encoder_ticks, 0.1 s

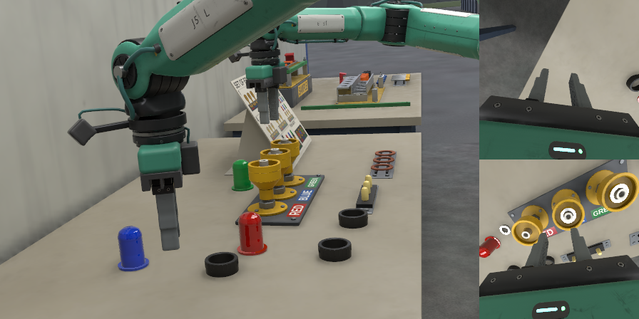R joints 102 46 -94 91 -82 94 -122, 637 -284 206, 0 0 -100, -24 -97 0, 37. L joints -43 134 28 94 121 -67 45, 603 406 181, 0 1 -100, 36 -93 -1, 34. Torso joints 589. Base. Camera 297 1076 442, 29 -93 -23, -96 -28 -8
3207,2577,975,3078,1116,3118,660,37,1560,3574,2368,3119,3427,1284,2565,34,589,0,0,2048

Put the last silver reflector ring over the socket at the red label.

3200,2512,987,3076,1120,3117,689,37,1560,3574,2368,3119,3427,1284,2565,34,589,0,0,2048
